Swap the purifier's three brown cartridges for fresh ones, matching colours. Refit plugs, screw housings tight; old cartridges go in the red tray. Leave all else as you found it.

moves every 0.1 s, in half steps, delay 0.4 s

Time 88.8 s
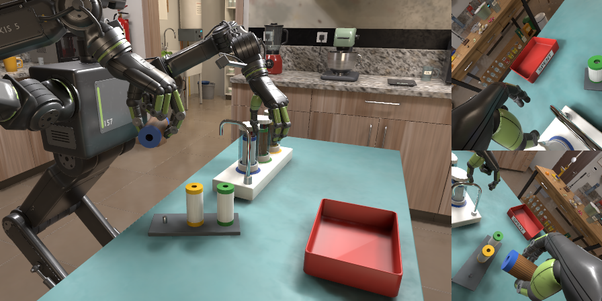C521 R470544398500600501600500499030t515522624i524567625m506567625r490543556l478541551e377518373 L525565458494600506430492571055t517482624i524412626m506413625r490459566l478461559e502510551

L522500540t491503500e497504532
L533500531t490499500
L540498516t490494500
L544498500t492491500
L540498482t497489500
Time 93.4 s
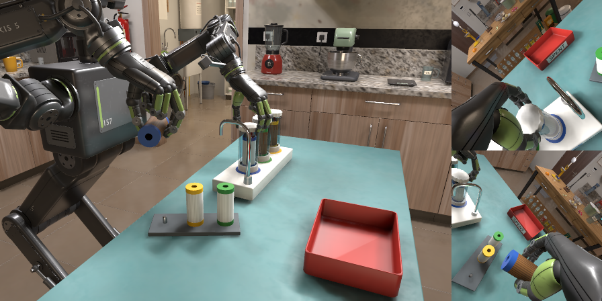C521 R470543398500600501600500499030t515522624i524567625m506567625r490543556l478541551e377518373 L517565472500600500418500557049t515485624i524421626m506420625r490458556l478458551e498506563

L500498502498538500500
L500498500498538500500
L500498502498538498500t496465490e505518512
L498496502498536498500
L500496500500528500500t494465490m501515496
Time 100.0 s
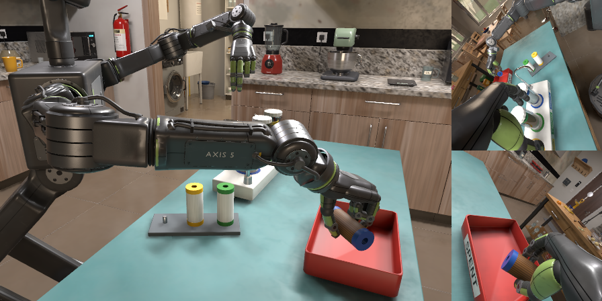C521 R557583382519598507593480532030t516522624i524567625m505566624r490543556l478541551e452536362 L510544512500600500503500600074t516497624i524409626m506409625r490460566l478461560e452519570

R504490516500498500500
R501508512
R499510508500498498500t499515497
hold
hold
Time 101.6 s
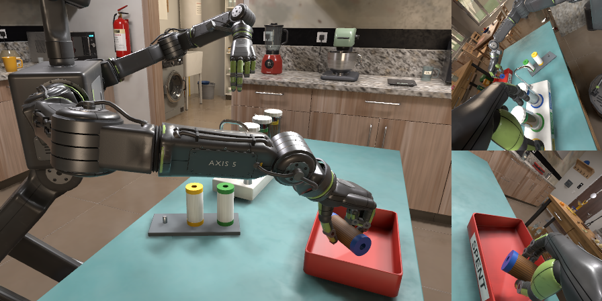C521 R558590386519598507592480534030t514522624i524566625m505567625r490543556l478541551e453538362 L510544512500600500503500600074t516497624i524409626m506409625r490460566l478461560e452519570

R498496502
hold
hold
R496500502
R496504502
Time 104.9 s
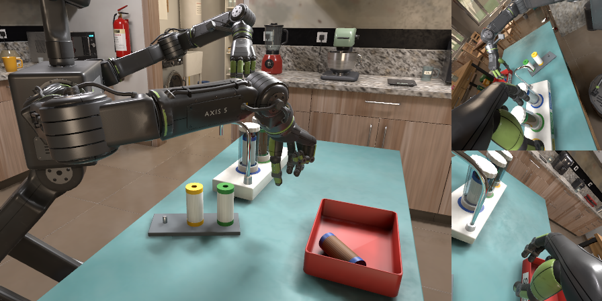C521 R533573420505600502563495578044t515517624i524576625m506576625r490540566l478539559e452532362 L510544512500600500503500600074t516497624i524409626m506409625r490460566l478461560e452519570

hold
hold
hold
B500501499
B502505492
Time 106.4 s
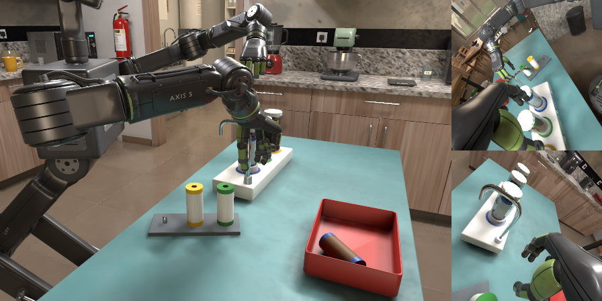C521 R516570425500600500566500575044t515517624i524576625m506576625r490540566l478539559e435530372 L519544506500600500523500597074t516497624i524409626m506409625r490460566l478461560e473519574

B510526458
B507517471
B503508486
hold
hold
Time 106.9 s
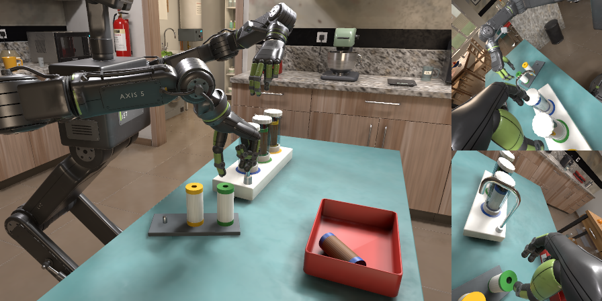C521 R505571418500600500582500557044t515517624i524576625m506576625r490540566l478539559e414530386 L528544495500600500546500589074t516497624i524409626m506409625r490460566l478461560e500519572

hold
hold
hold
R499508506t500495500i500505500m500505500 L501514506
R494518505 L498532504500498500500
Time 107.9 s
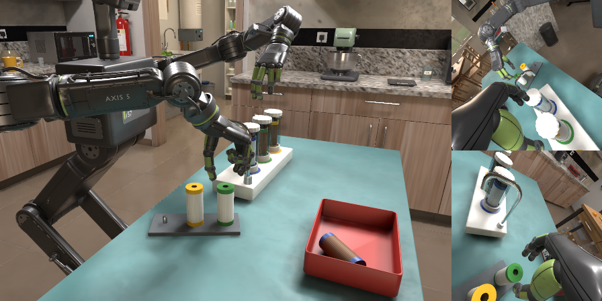C521 R502573416500600500585500552051t515514624i524579625m506580625r490540566l478539559e409531390 L529547493500600500550500586074t516497624i524409626m506409625r490460566l478461560e507521572

hold
hold
L498498504
L498500504t499495500i500504500m500505500
L498506502
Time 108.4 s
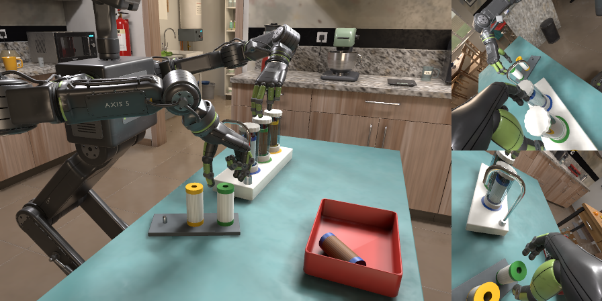C521 R502576416500600500585500552053t515513624i524581625m506581625r490540566l478539559e408532389 L529559493500600501548500588074t516497624i524409626m506409625r490460566l478461560e508526576

L498510502t500495500i500504500m500505500
L496516502t500495500i500504500m500505500
L496520504i500504500m500505500
L498520504t500496500i500504500m500505500
L498514502t500496500i500504500m500505500
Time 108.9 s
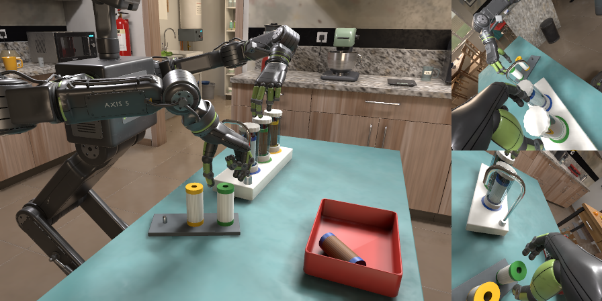C521 R502576416500600500585500552053t515513624i524581625m506581625r490540566l478539559e408532389 L529559493500600500548500588067t515494624i524412626m506413625r490460566l478461560e508527576

L498506502t500496500i500504500m501500500
Lt500496500i500505500
Lt500496500i500502500m500503500
Lt501484498i499508499m500510498r500500498l501500498
Lt502473494i499514498m499515496r500500497l501500497
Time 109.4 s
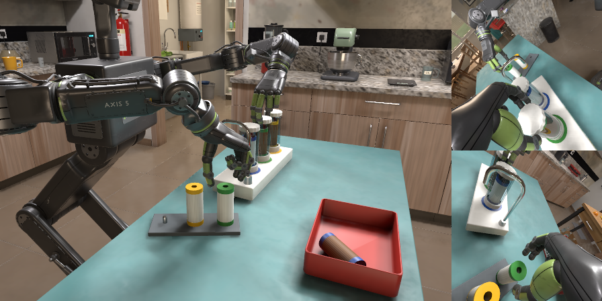C521 R502575416500600500585500552053t515513624i524581625m506581625r490540566l478539559e408532389 L529564493500600500548500588055t515488624i524417626m506419625r490460566l478461560e509529577

L498500504500496500500t503469493i499516498m500516496
L498500502500476500500t503468492i498517497m500517496r500500497l501500497
L498498502500452500500r500500497
L500500504500428500500l501500498
L502500504500412500500t507468492r500500497l500500498
L502500502502408500500
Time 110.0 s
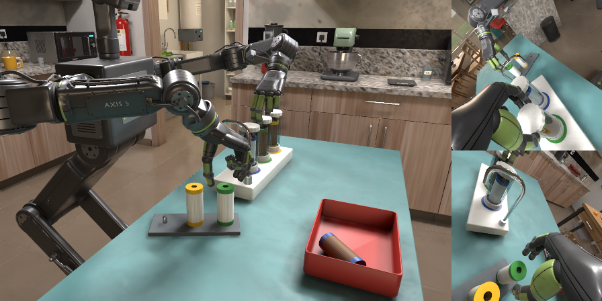C521 R502576416500600500585500552053t515513624i524581625m506581625r490540566l478539559e408532389 L529565493500600501545500589050t514485624i525420625m507420625r490460563l479461557e509529578

L500500502502406500500m499518496r500499497l500500498
L498500504500410500500
L498500502500418500500
L500500502500438500500r500499499l500499499
L500500502500468500500
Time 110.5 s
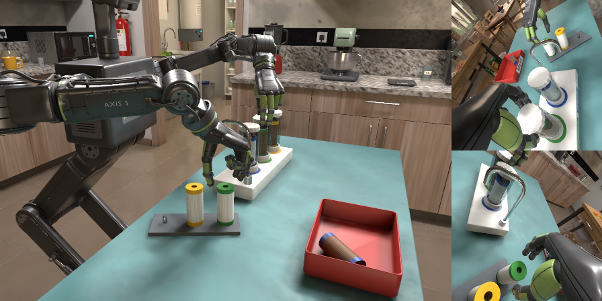C521 R502575416500600500585500552053t515513624i524581625m506581625r490540566l478539559e408532389 L528564493500600501475499597050t513485624i524420625m507420625r490460559l479461554e505522589

hold
Lr499499499l500499499
hold
hold
L498500502502500502500t502481497i499509499m500509498
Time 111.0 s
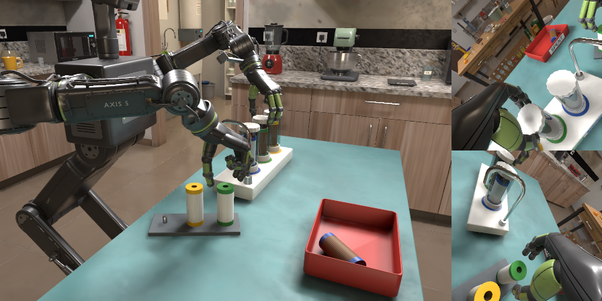C521 R502575416500600500585500552053t515513624i524581625m506581625r490540566l478539559e409532389 L528564493500600500429500570050t513485624i524421625m507421625r490459557l479460552e501510587

Lt500498500i500501500m500501500
L498500502504500504500t500502500i500498500m500498500r501500500
L496500502505500506500t500503500i500496500m500496500
L496500500505500506500t500509499i500491500m500491500r500500502l500500502
L498500500502500504500t501509500i499491500m500491500r500501504l500501503
L507502491502502504500t502505500i499497500m500496500
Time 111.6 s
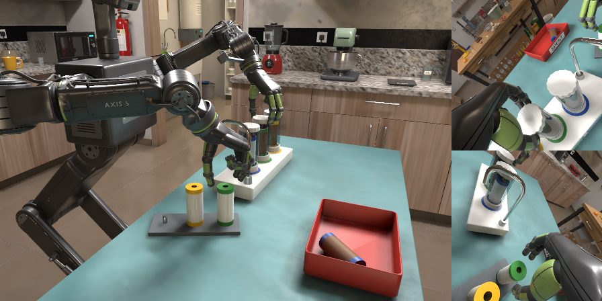C521 R502576416500600500585500552053t515513624i524581625m506581625r490540566l478539559e409532389 L528564493499600501429499570052t513487624i524420625m507420625r490458556l478459551e501509587

L516506480502502504500t501500500m500501500r500501506l501501505
R498498502 L507504469502502502500t501498500i500502500
L494498462r500500504l501501504
L500496456t502491501l500500502
L516496456t501489501r500500502
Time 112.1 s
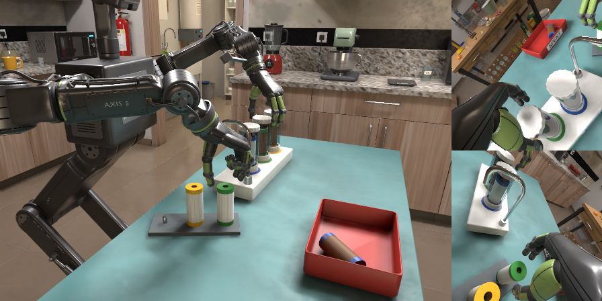C521 R502575416500600500585500552053t515513624i524581625m506581625r490540566l478539559e408532389 L529565491495600505429493570070t514496624i523411625m507411625r491459560l478460554e501510584

L533498469t498487500l500500501e503504464
L543498486t495486500
L547498506t492489500
L544498524t490494500
L532498539t489500500
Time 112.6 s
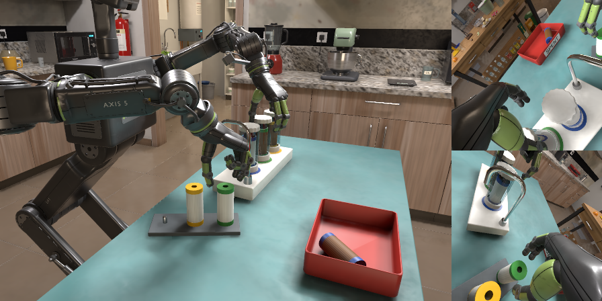C521 R501576416500600500585500552053t515513624i524581625m506581625r490540566l478539559e408532389 L530565480494600506430491571072t521499624i524412625m507413625r490459565l479461559e503511572

L517500547t490505500
L499500548t493510500
L480500546t497513500
L465498535t501515500e491488537
L456498520t505514500
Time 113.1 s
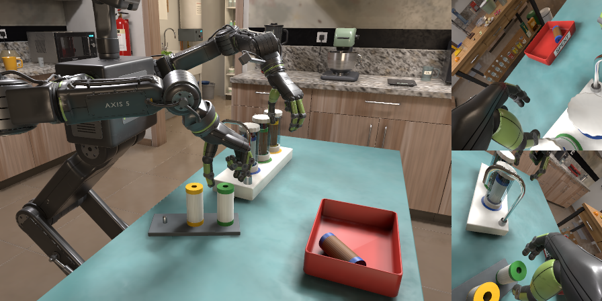C521 R502576416500600500585500552053t515513624i524581625m506581625r490540566l478539559e409532389 L541565483494600506429492570053t514480624i524412625m507413625r490459566l479461560e504514571

L452496501t508511500
L454496484t510506500
L465496469t510501501
L480494458t510497501
L500494456t507494501
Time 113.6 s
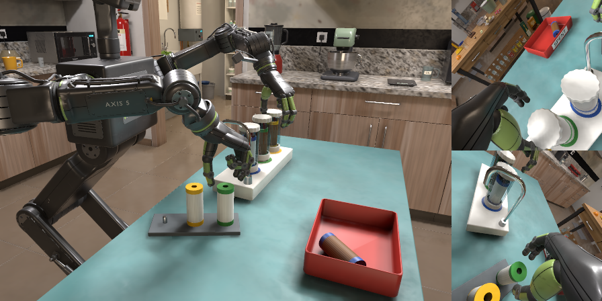C521 R502575416500600500585500552053t515513624i524581625m506581625r490540566l478539559e408532389 L535565492495600506430492571069t506497623i524412625m507413625r490459566l479461560e503512581

L516496460t503491501
L532496473t499489500
L541496488t496489500e504508476
L545496508t493490500e503508490
L543498526t490494500e505510508
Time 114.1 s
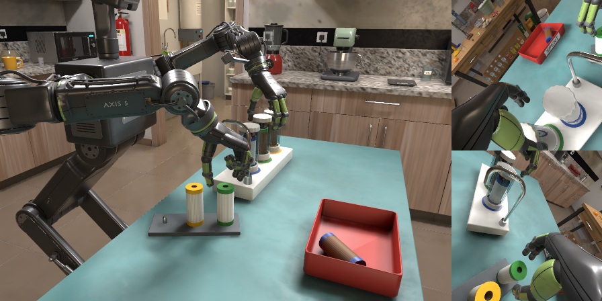C521 R501575416500600500585500552053t515513624i524581625m506581625r490540566l478539559e408532389 L530565482494600506430492571075t521503624i524412625m507413625r490459566l479461560e503511575

L532500541t488499500e504510524
L517502551t487505500e503506536
L497502553t489511500e500500542
L476502546t493515500
L461502532t499516500
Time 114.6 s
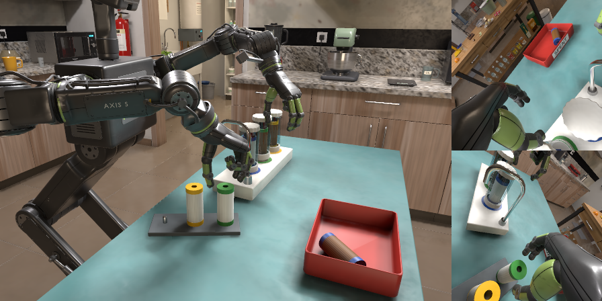C521 R502576416500600500585500552053t515513624i524581625m506581625r490540566l478539559e408532389 L540564481494600506429492570056t522483624i524412625m507413625r490459566l479461560e504513569

L453498517t503513500
L453496496t507509501
L458496482t509504501
L469496467t509500501
R500498502 L482496460t509496501
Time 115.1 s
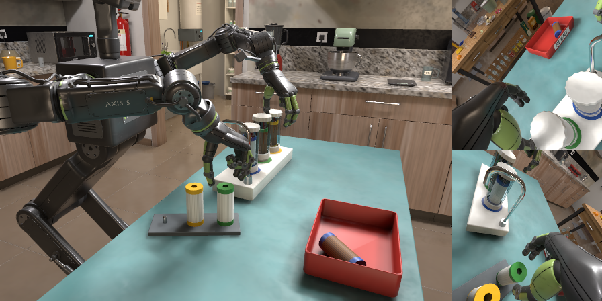C521 R502575417500600500585500552053t515513624i524581625m506581625r490540566l478539559e408532389 L537564492494600506430492571066t505494623i524412625m507413625r490459566l479461560e503512580

L502496458t507493501
L518496458t503490501e500500454
L522496460498500498500t499489501
L523494464t496488501
L541494486496500496500t496492500
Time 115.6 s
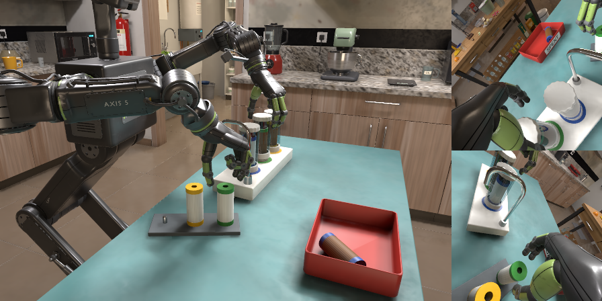C521 R501575416500600500585500552053t515513624i524581625m506581625r490540566l478539559e408532389 L529564485494600506430492571076t517504624i524412625m507413625r490459566l479461560e502510577

L559494510496506496500t497499500
L543494526496538496500t498502500
L513496529496574496500e526566536
L488496537494594499500t499502500e528586536
L467496549494606499500e521582532
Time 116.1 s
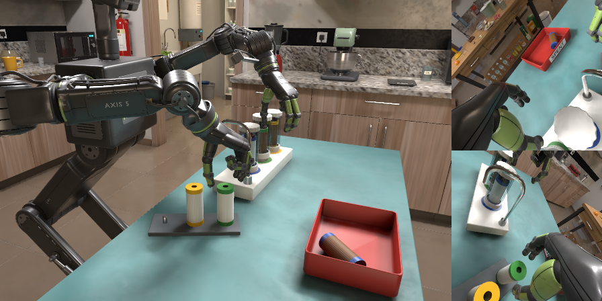C521 R502576416500600500585500552053t515513624i524581625m506581625r490540566l478539559e409532389 L538563476496600504430494571063t517490625i524412625m507413625r490459566l479461560e503512566

L445494557494610499500e510556525
L425494557494612501500e507536509
L438494542496584500500
L472496519498538500500
L491498507
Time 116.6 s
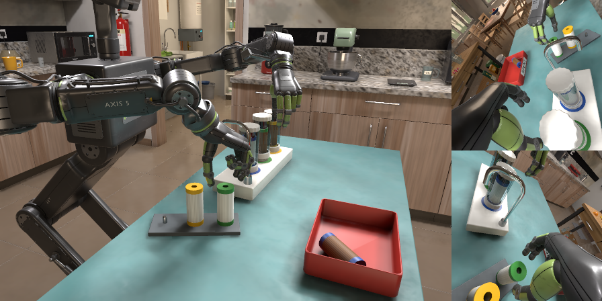C521 R502575416500600500585500552053t515513624i524581625m506581625r490540566l478539559e408532389 L538563486500600502499498600066t515493625i524412625m507413625r490459566l479461560e509529575

hold
L498498502i500502500m500501500
L500498502t500497499i500506500m500505500
L502498504
L500500504t500496500i500506500m500505500
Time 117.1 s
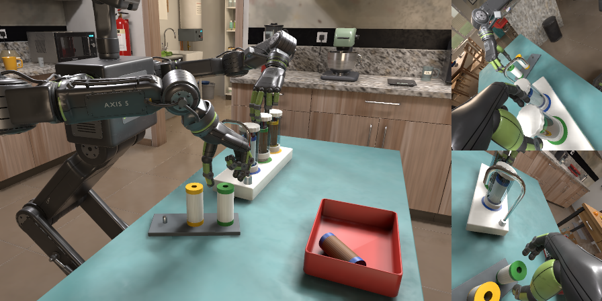C521 R502576416500600500585500552053t515513624i524581625m506581625r490540566l478539559e408532389 L528562493500600500546500589066t515493625i524412625m507413625r490459566l479461560e510535577

L500500502t500495500i500505500m500505500
Lt500495500i500500501m500505500
Lt500496500i500499500m499500500
Lt500496500i500503500m499502500
Lt500488499i499508499m500507498r500500498l500500498
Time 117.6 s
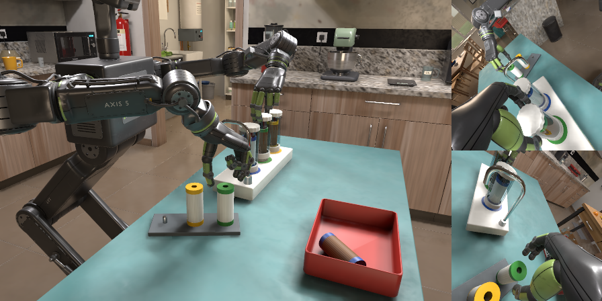C521 R502576416500600500585500552053t515513624i524581625m506581625r490540566l478539559e408532389 L528562493500600500546500589057t515490624i524418625m507418625r490459566l479461560e510535577

Lt501481497i499512499m500512497r500500497
Lt501480496m500512497l501500497
L498496504500486500500t501479496i499513498m500513497r500500497
L498494504500464500500r499500497l501499497
L496494504500438500500
L496494504502416500500r500500497l500500498e487468553
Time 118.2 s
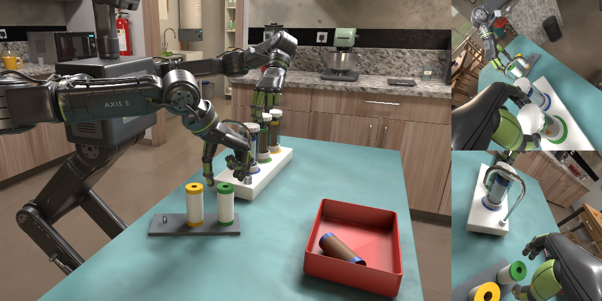C521 R502575416500600500585500552053t515513624i524581625m506581625r490540566l478539559e408532389 L528563493500600500546500589051t515485624i524420625m506420625r491459564l479461558e510535577

L496494504502406500500l500500498
L496494504500406500500t503479497r500499497l500500498
L496496504500408500500
L496496502502408500500r500499498l500499498e485440489
L494496503502406500500
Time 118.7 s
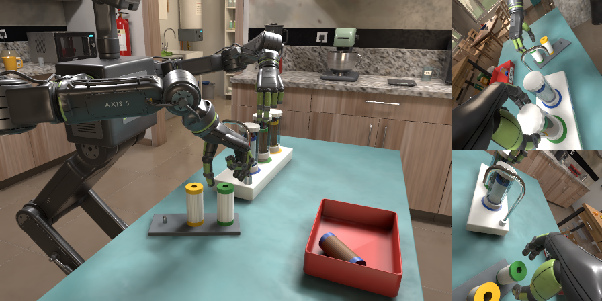C521 R502576416500600500585500552053t515513624i524581625m506581625r490540566l478539559e408532389 L528562493500600501495499600050t514485624i524420625m507420625r490460560l479460554e508532586

L494496503502402498500
L496496500502400500500r499499499l500499499
L496494500502400500500
L496494500502400500500e485464407
L496494500502400500500
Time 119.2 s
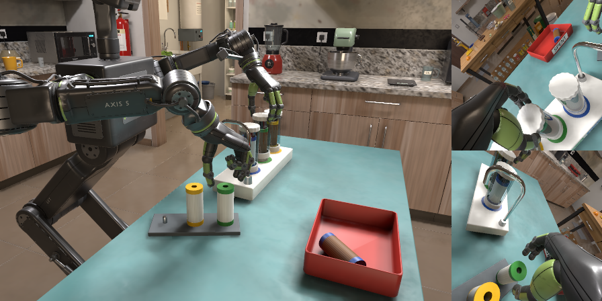C521 R502576416500600500585500552053t515513624i524581625m506581625r490540566l478539559e408532389 L528562493499600500420500561050t515485624i524420625m507420625r490459557l478459551e504518587

L496496500502406500500
L498496500502416500500t501478496m500511498r500499500e484496417
L498496502502438500500e482490435
L498496502502470500500
hold
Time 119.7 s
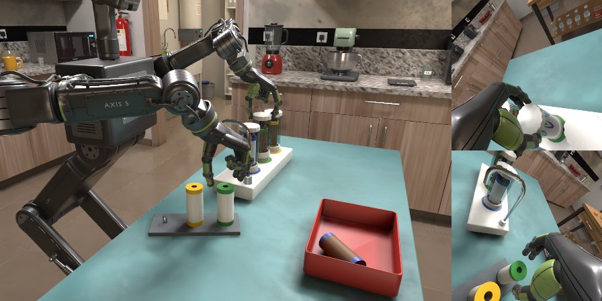C521 R502576416500600500585500552053t515513624i524581625m506581625r490540566l478539559e408532389 L528561492500600499404500472050t516486625i524420625m507421625r490458556l478458551e501508566

hold
L498496504500500500500
L498490502
L498474502500506500500
L498452502500512500500
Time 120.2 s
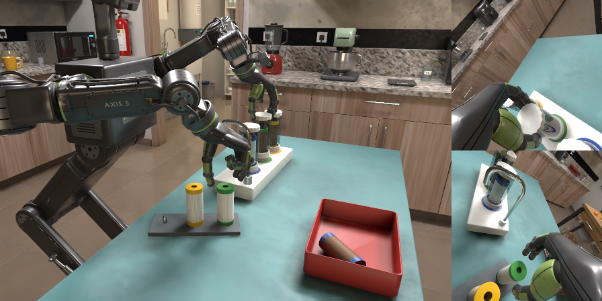C521 R502575416500600500585500552053t515513624i524581625m506581625r490540566l478539559e408532389 L528561492500600500421500439050t516486625i524420625m507421625r490457556l478458551e498507553

L498424504498518500500
L498404504498524500500e477460516
L498396502500528500500e463444514
L510410499500532500500e469456511
L535450491498538498500e493488511
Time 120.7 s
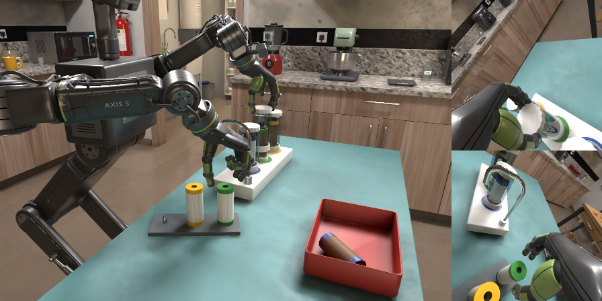C521 R502576416500600500585500552053t515513624i524581625m506581625r490540566l478539559e408532389 L528554492500600500417500444050t516486625i524420625m507421625r490457556l478458551e497505554

L561496486498542500500
L575538485500540500500
L577562483500538498500
L573578483500536498500
L567588486500534498500t498477496m500510498
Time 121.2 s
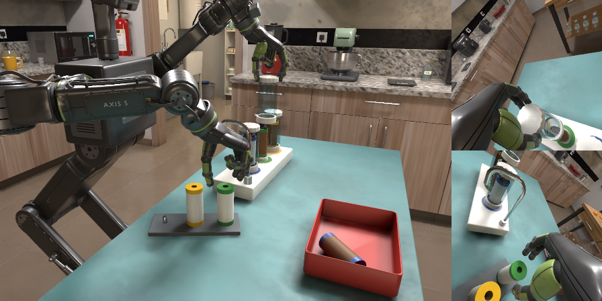C521 R501575416500600500585500552053t515513624i524581625m506581625r490540566l478539559e408532389 L533534490500600500404500472050t516486625i524421625m507421625r490457556l478458551e491495558

L555588487498532498500
L537582490498530498500
L522584496498528498500
L510578499498522498500
L504562502500516498500e511530513
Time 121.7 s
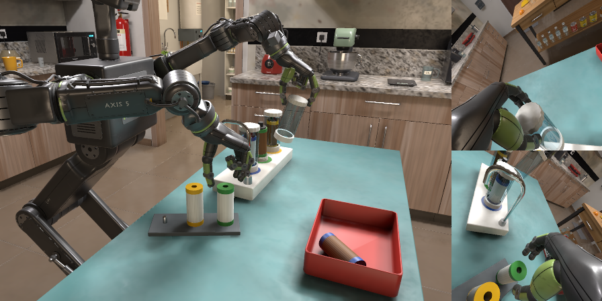C521 R502576416500600500585500552053t515513624i524581625m506581625r490540566l478539559e409532389 L553552485499600501400499506052t515487624i524420625m507421625r490457556l478458551e500509559

L500544502500510500500e507518505
L498526502
L496516502
hold
hold
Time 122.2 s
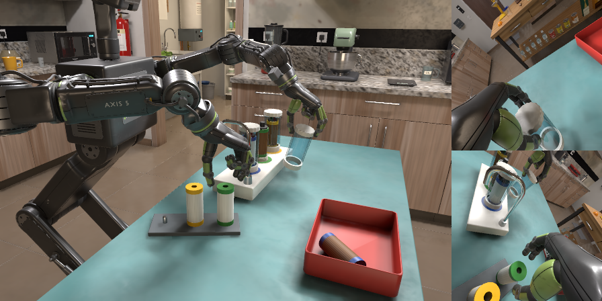C521 R502575416500600500585500552053t515513624i524581625m506581625r490540566l478539559e408532389 L558572484500600500404500527052t515487624i524420625m507421625r490457556l478458551e506521563

hold
hold
Lt502476496i498512499
hold
L500496504
